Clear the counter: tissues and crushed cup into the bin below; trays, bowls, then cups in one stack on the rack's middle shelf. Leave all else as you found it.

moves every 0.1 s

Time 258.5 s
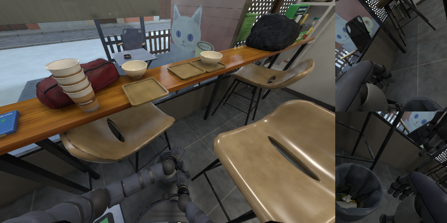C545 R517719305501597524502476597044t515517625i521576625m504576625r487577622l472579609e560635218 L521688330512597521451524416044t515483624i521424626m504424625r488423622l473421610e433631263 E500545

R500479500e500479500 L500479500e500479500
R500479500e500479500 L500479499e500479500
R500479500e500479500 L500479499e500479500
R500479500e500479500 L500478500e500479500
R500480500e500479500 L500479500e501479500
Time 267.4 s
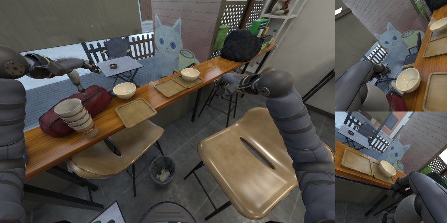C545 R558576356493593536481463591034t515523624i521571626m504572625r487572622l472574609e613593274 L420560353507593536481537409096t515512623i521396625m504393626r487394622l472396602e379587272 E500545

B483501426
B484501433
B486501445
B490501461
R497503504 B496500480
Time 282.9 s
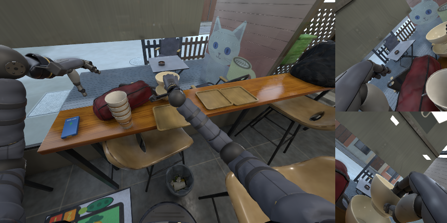C545 R496588393492571570483429569000t516539624i519556625m504552624r487554621l473564609e563606297 L419560354507593536481537409096t515512623i521396625m504393626r487394622l472396602e379586276 E500545

hold
hold
hold
hold
hold
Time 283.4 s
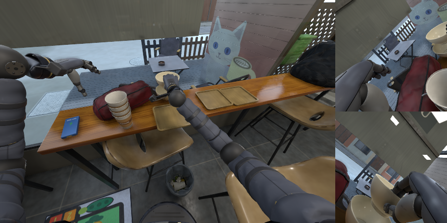C545 R496588393492571570483429569000t516539624i519556625m504552624r487554621l473564609e563606297 L419560354507593536481537409096t515512623i521396625m504393626r487394622l472396602e380586276 E500545

hold
hold
hold
Rt497528487m500497499l500498500
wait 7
Rt497528486r501497499l501497499
R499503499
R498513498
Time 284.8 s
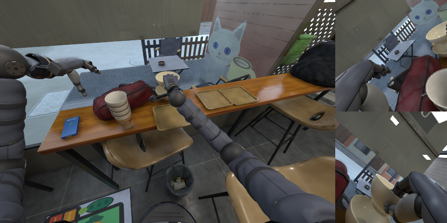C545 R496588393492570570483429569000t515539624i519556625m504552624r487554621l473563609e563606297 L419560354507593536481537409096t515512623i521396625m504393626r487394622l472396602e380586276 E500545

R497522498
R497524498502499500500
R497521499l500499500
R499516499
R499510499
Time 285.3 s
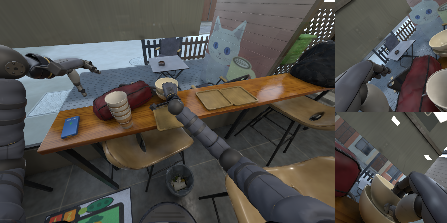C545 R495600393491570571483429568000t515539624i519556625m504552624r487554622l473564609e562612292 L419560354507593536481537409096t515512623i521396625m504393626r487394622l472396602e380586276 E500545

hold
hold
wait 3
R501498499
hold
hold
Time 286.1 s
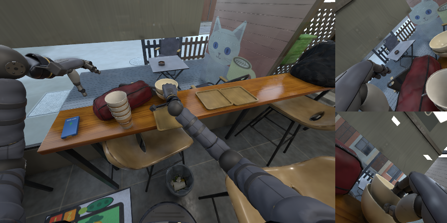C545 R495601393491570571483429568000t515539624i519556625m504552624r487554622l473564609e562612292 L419560354507593536481537409096t515512623i521396625m504393626r487394622l472396602e380586276 E500545

hold
Rt497527487l499497499
hold
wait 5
Rt498522491i501485494m500498499l500498500
Rt499509497i501494498m500499499r500499500l500499500
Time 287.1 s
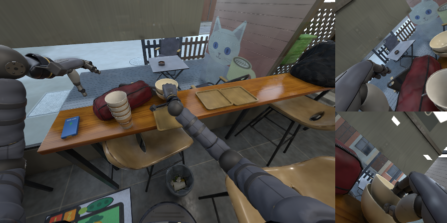C545 R495601393491570571483429568000t515539624i520556625m504552624r487554621l472564609e562612292 L419560354507593536481537409096t515512623i521396625m504393626r487394622l472396602e380586276 E500545

R500498499501501499500t500499500i499501500m500501500r500501500l500501500
Rt499499500i499502500m500502500r500502500l499502500
R500498499t499498500i499503500m500504500r500504500l499503500
Rt499497499i500502499m500505500r500505500l500503500
R501498498t500489500i500511500m500512501r500511500l500510500
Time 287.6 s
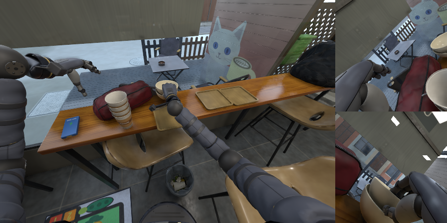C545 R495600393492569572483428568009t515535624i519561625m504556624r487558622l472567609e561612292 L419560354507593536481537409096t515512623i521396625m504393626r487394622l472396602e380586276 E500545

R501496497t500485499i501514500m500513500l500510500
R501493496499500500500t500484500i501508501m500512501r500509500l500505500
R501490495497500500500t499486500i501502500r500507500l500499500
R501483494495500499500t500497500i501499500l500498500e503490510
R501478492493500499500t500504501m500501500e502486513
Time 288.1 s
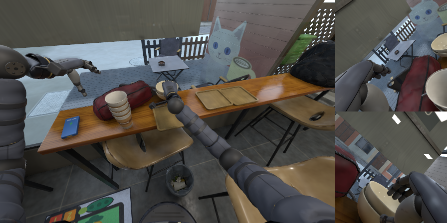C545 R495596390492572569483431570040t515517624i520571625m504571626r487571622l472574609e562610294 L419560355507593536481537409096t515512623i521396625m504393626r487394622l472396602e380586276 E500545

R501475489492500499500e500485513
R501475488493500499500e502483515
R500484492495500499500t500502500e504486511
hold
hold
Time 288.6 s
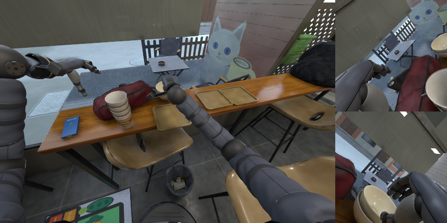C545 R495587386494579561481439577034t515522624i521571625m504571625r487572622l472574609e563603300 L419560355507593536481537409096t515512623i521396625m504393626r487394622l472396602e380586276 E500545

R501500501
hold
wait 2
R500500501
hold
hold
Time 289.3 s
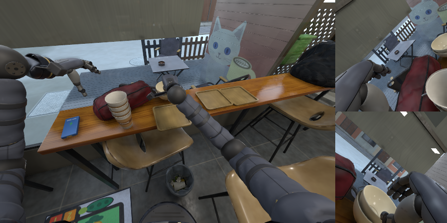C545 R496587386494579561482439577034t515522624i521571625m504571625r487572622l472574609e563603300 L419560355507593536481537409096t515512623i521396625m504393626r487394622l472396602e380586276 E500545

hold
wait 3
R513503502497501499500t500492500i500508500m500508500r500508500l500509500
R526507505494501497500t500483500i500517500m500516500r500514500l500517500
R531508507492501496500t500476500i500523500m500518501r500521500l500521497
R531508507492501496500t500476499i500525499m500523500r500523500l500519493
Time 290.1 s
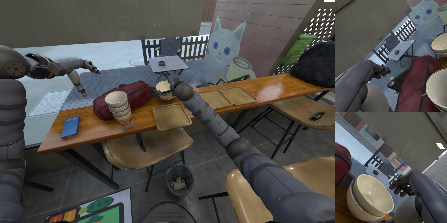C545 R506590388498584554480447582074t515502625i521593626m504589626r487591622l472595607e568602300 L419560354507593536481537409096t515512623i521396625m504393626r487394622l472396602e379586276 E500545

R530508506492501496500t500482498i500517498m500520499r500517500l500513494
R530508506492501496500l500507496
R530508506492501496500t500496499r500506499
R530508506492501496500i500501500e517491502
R531508507492501497500l499503498e517490502
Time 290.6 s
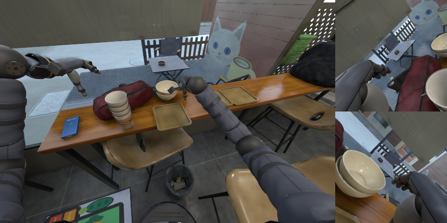C545 R522594391505591541478461589096t515488623i521606624m504606625r487607621l473601604e577598300 L419560355507593536481537409096t515512623i521396625m504393626r487394622l472396602e380586276 E500545

R531509507492501497500
R530508507492501496500
R529508506492501496500
R529508506493501496500
R531509507493501496500
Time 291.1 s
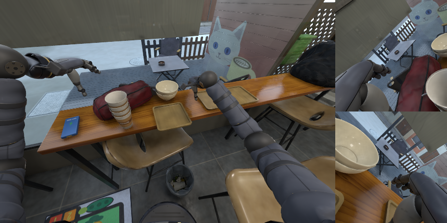C545 R539599394513595528478475594096t515488623i521606624m504606625r487607621l473601604e583594301 L419560355507593536481537409096t515512623i521396625m504393626r487394622l472396602e380586276 E500545

R531509507492501496500
R531509506492501496500
R529508506492501496500
R529509507492501496500
R530509507492501496500
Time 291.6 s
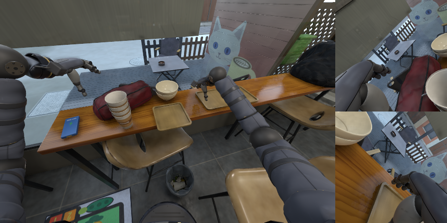C545 R555604398520597513478492597096t515488623i521606624m504606625r487607621l473601604e587589302 L419560354507593536481537409096t515512623i521396625m504393626r487394622l472396602e380586276 E500545

R528508506493501496500
R518505503496501498500
hold
hold
hold
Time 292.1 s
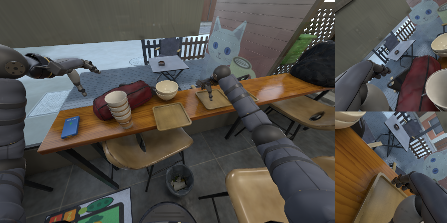C545 R562606399523597507479497598096t515488623i521606624m504606625r487607621l473602604e588586303 L419560355507593536481537409096t515512623i521396625m504393626r487394622l472396602e380586276 E500545

hold
hold
R499501500
R499501500
hold
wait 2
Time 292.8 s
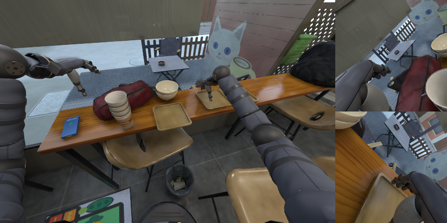C545 R561606399523597507479497598096t515488623i521606624m504606625r487607621l473602604e587586303 L419560354507593536481537409096t515512623i521396625m504393626r487394622l472396602e380586276 E500545

hold
hold
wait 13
R500511499
R500522497
R500526496500500499500
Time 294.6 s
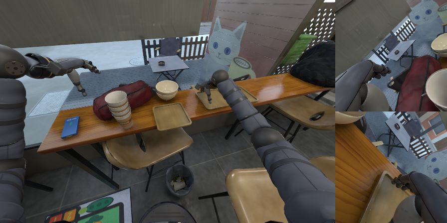C545 R561612398523597507479497598096t515488623i521606624m504606625r487607621l472603603e588589302 L419560354507593536481537409096t515512623i521396625m504393626r487394622l472396602e380586276 E500545

R499522495
R496514491
R493505487
R489500484500503500500
R485500482499506500500
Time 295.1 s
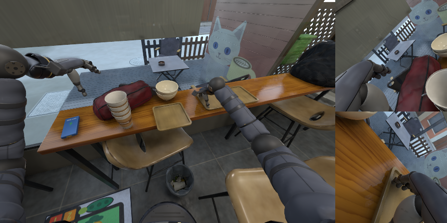C545 R557617392523597507482497598096t514489623i521606624m504606625r487607621l472603603e589594298 L419559355507593536481537409096t515512623i521396625m504393626r487394622l472396602e379586276 E500545

R481501481499507500500
R479500481500507500500t502498500e496505498
R480500482500506500500
R483500483500505500500t503498499
R487500486
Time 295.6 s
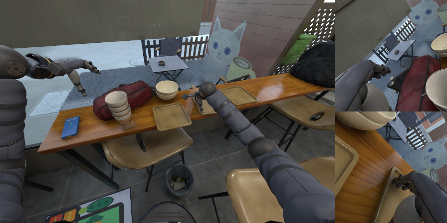C545 R548618382524597505492497600096t514489623i521606624m504606625r487607621l472603603e587597297 L419560355507593536481537409096t515512623i521396625m504393626r487394622l472396602e380586276 E500545

R490500489499502500500t503497499
R491500490
R492500490500500500500
R495500494t502499499
hold
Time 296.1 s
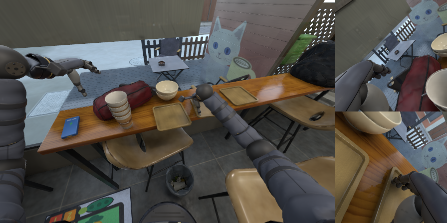C545 R544618378524597504493498600096t516488622i521606624m504606625r487607621l472603603e586599296 L419560355507593536481537409096t515512623i521396625m504393626r487394622l472396602e380586276 E500545

Rt503500500
R500500500t503501501
Rt503503501
hold
Rt501503500
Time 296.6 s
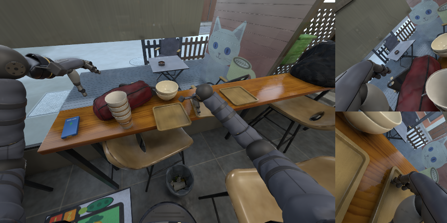C545 R544618378524597504493498600096t519490623i521606624m504606625r487607621l472603603e586599296 L419560355507593536481537409096t515512623i521396625m504393626r487394622l472396602e380586276 E500545

R501497501
R504490504t497499500
R507481507t496497500
R511475506
R516474504500500501500t499498500
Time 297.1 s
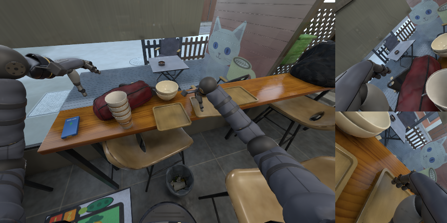C545 R548609380524597504493498600096t515489623i521606624m504606625r487607621l472603603e586596298 L419560354507593536481537409096t515512623i521396625m504393626r487394622l472396602e380586276 E500545

R529481504499500506500
R542491507498500511500
R552499509498500513500
R556501510499499513500
R557502510499499512500
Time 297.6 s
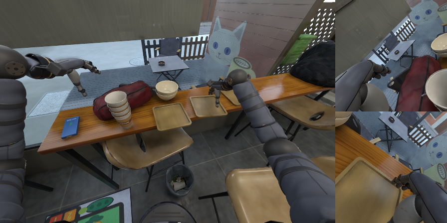C545 R571606385504600501492499600096t515488623i521606624m504606625r487607621l472603603e597593293 L419560354507593536481537409096t515512623i521396625m504393626r487394622l472396602e379586276 E500545

R557503509498500512500
R556503509498500513500
R551502509499499512500
R531501505500500507500
hold
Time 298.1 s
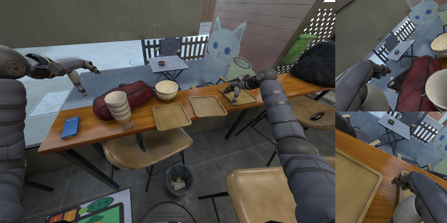C545 R594608389485599499492500600096t515488623i521606624m504606625r487607621l472603603e603588291 L419560354507593536481537409096t515512623i521396625m504393626r487394622l472396602e379586276 E500545

hold
hold
R499500500
hold
hold
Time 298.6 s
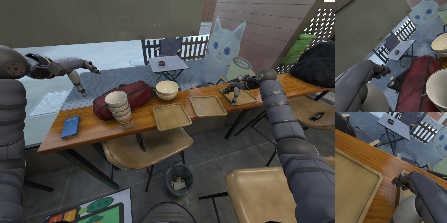C545 R594608389486599499492500600096t515488623i521606624m504606625r487607621l472603603e604588291 L419560354507593536481537409096t515512623i521396625m504393626r487394622l472396602e379586276 E500545

hold
L520500505498498499500
L541500510496497499500
L552499513495496499500
L553499514495496498500
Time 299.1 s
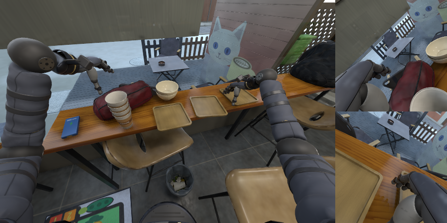C545 R594607389486599499492500600096t515488623i521606624m504606625r487607621l472603603e604588291 L436560358507595531486532406096t515512623i521396625m504393626r487394622l472396602e387584287 E500545

L552499513496496498500
L550499512496496498500
L549499511495496498500
L549500512495496498500
L551500513495496499500
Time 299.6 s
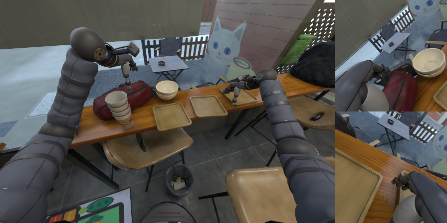C545 R594607389486599499492500600096t515488623i521606624m504606625r487607621l472603603e604588291 L463560365509597523494523403096t515512623i521396625m504393626r487394622l472396602e407579304 E500545

L551500512496496499500
L550499512496496498500
L549500512495496498500
L550500512495496498500e535476514
L549501512496496498500e524469511
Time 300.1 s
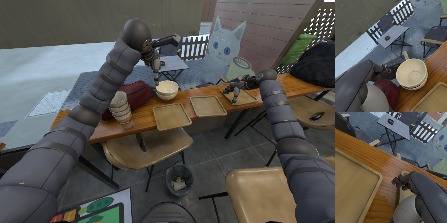C545 R594607389486599499492500600096t515488623i521606624m504606625r487607621l472603603e604588291 L490560371510598514502514401096t515512623i521396625m504393626r487394622l472396602e429570314 E500545

L546505511496496498500e521466509
L543511510496496498500e519470506
L537520510497496498500e515479503
L532529509498497498500e516495501
L529538508498498498500e520511500
